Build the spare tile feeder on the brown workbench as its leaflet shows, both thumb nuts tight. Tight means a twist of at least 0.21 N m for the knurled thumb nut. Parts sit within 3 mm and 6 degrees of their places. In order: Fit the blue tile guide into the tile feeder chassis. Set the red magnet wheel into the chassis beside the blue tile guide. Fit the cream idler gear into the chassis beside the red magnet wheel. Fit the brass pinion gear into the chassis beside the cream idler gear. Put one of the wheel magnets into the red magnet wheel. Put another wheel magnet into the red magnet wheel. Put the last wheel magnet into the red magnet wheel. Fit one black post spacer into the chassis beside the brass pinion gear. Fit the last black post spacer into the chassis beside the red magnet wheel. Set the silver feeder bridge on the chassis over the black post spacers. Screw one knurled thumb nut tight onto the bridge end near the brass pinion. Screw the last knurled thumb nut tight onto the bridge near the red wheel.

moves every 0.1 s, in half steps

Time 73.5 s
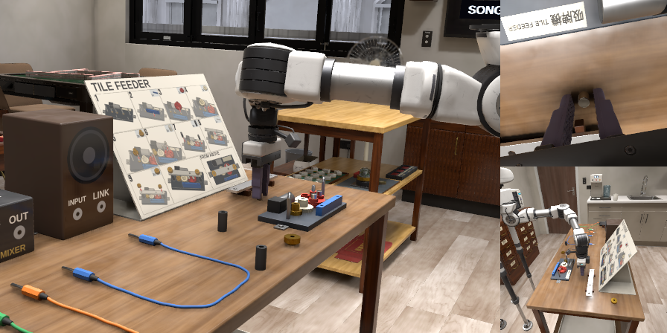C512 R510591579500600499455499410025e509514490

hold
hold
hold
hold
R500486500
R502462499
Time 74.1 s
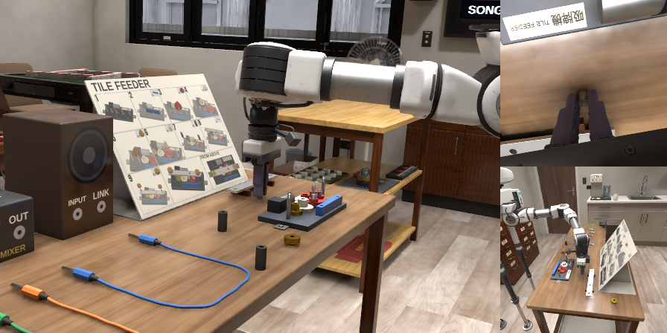C512 R510589579500600499455499410012e509514490

R512450493
R528454484500502500500
R545472470500504500500
R561486462500504500500
R570496457500504500500
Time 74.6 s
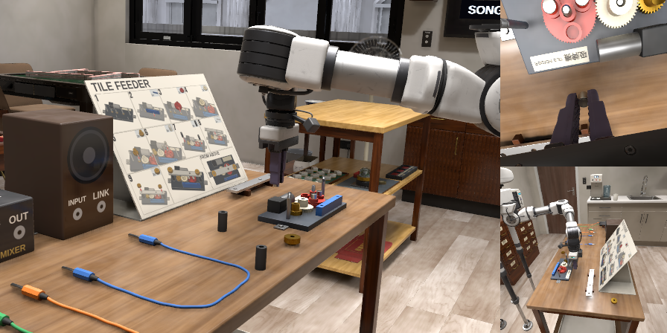C512 R521581572499600500453500412012e508508485

R568500458499504498500
R558500464499504498500
R546500472500504500500
R534500479500504500500
R522502486
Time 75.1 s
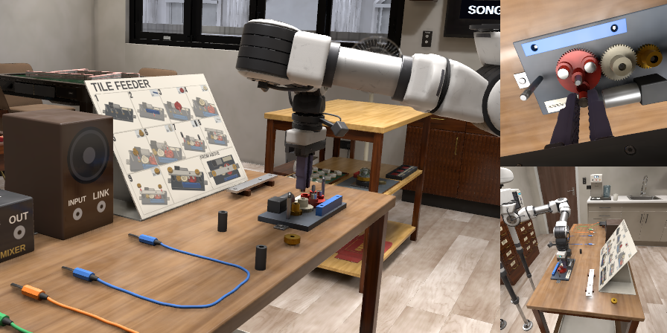C512 R534581564500600500450500413012e508506479

R512500493499502498500
hold
hold
hold
R500502500
R502504499
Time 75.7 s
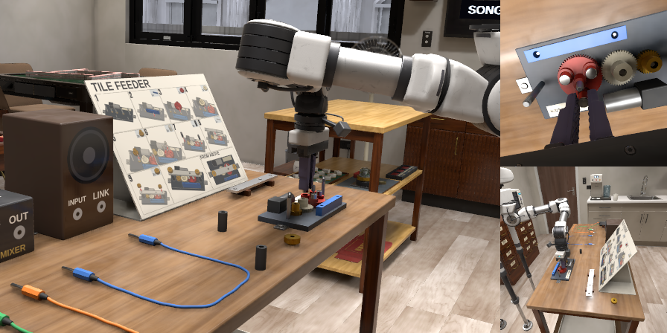C512 R535581564500600500450500414012e508506479

R503506501
R503510501
R500512500
R500512500
R500500500
